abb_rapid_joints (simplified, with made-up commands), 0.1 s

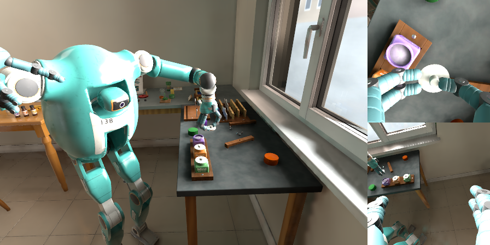R joints 11 81 58 139 115 -82 114, 319 -265 428, 57 52 -64, 59 -80 -12, 126, tips 0 -75 146, 12 74 147, -12 74 147. L joints 36 70 -22 121 -110 100 119, 386 338 99, 3 6 -100, 32 95 6, 22, tips 0 21 129, 12 -18 131, -12 -18 131. Torso joints 455. Base. Camera 851 -380 523, -60 68 -41, 76 64 -5
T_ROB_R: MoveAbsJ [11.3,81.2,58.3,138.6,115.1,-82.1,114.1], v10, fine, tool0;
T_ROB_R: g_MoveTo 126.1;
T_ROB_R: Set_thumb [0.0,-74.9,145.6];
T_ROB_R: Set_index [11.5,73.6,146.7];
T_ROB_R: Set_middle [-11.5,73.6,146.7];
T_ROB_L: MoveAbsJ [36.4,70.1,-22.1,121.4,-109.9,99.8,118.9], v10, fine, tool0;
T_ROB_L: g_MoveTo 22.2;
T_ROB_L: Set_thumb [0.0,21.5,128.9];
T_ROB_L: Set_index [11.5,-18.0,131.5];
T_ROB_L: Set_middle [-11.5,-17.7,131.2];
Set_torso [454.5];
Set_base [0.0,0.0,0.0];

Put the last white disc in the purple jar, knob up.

T_ROB_R: MoveAbsJ [11.2,81.1,58.0,138.7,114.9,-82.0,114.1], v20, fine, tool0;
T_ROB_L: MoveAbsJ [39.2,70.0,-26.2,123.2,-108.9,99.5,129.8], v200, fine, tool0;
T_ROB_L: g_MoveTo 7.3;
T_ROB_L: Set_thumb [0.0,18.1,127.8];
T_ROB_L: Set_index [11.5,-14.1,129.9];
T_ROB_L: Set_middle [-11.5,-15.2,130.2];
Set_base [-0.2,0.1,0.0];
